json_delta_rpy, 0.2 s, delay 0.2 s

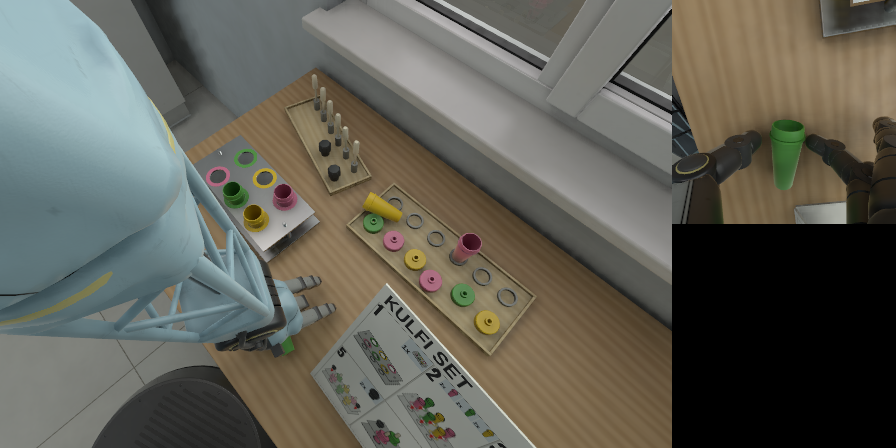R 470 -183 29, 6 11 -99, 81 -58 -2, 53, tips 0 -39 176, 30 110 169, 0 37 178, -30 110 169. Base. Camera 422 -352 689, 39 20 -90, 43 -90 -2

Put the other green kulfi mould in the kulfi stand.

{"arm": {"position": {"x": 1.8, "y": 1.5, "z": 0.4}, "rotation": {"roll": -3.0, "pitch": 2.7, "yaw": -0.2}, "grip": 0.36, "index": {"index_x": 0.0, "index_y": 2.4, "index_z": -2.5}, "ring": {"ring_x": 0.0, "ring_y": 2.4, "ring_z": -2.5}}}
